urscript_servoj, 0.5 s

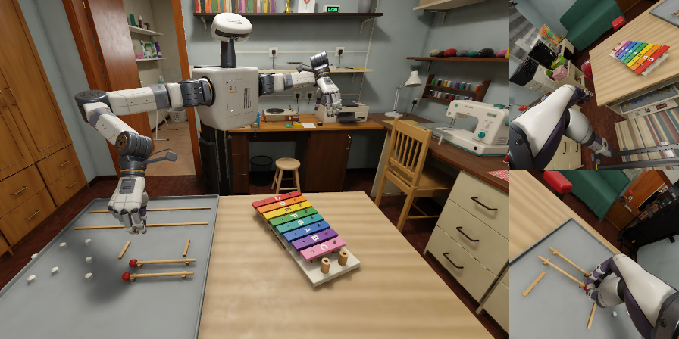R joints 98 104 -109 109 53 -56 58, 409 -607 116, 0 -1 -100, 77 -64 0, 6, tips 15 36 124, 24 57 126, 6 57 125, -10 41 57, -21 41 52. L joints 98 68 -75 129 -94 75 -144, 450 201 309, 0 0 -100, -88 48 0, 96, tips 15 12 123, 21 -106 124, 4 -106 125, -13 -107 122, -28 -104 102. Torso joints 708. Base. Camera 974 -717 533, -65 62 -45, 69 72 -1
servoj([1.7028, 1.8204, -1.9110, 1.8979, 0.9188, -0.9717, 1.0092]) # right
rq_move(238) # right
set_thumb([0.015, 0.036, 0.124]) # right
set_index([0.024, 0.057, 0.126]) # right
set_middle([0.006, 0.057, 0.125]) # right
set_ring([-0.010, 0.041, 0.057]) # right
set_little([-0.021, 0.041, 0.052]) # right
servoj([1.7113, 1.1792, -1.3076, 2.2551, -1.6481, 1.3080, -2.5175]) # left
rq_move(0) # left
set_thumb([0.015, 0.012, 0.123]) # left
set_index([0.021, -0.106, 0.124]) # left
set_middle([0.004, -0.106, 0.125]) # left
set_ring([-0.013, -0.107, 0.122]) # left
set_little([-0.028, -0.104, 0.102]) # left
set_torso([0.708])
set_base([0.000, 0.000, 0.0000])

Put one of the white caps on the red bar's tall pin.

servoj([1.6448, 1.6089, -1.8961, 2.1462, 0.7753, -1.2111, 1.4406]) # right
rq_move(255) # right
set_thumb([0.016, 0.047, 0.121]) # right
set_index([0.022, 0.050, 0.124]) # right
set_middle([0.006, 0.053, 0.123]) # right
set_ring([-0.011, 0.042, 0.056]) # right
set_little([-0.021, 0.042, 0.051]) # right
set_base([0.000, 0.000, -0.0003])
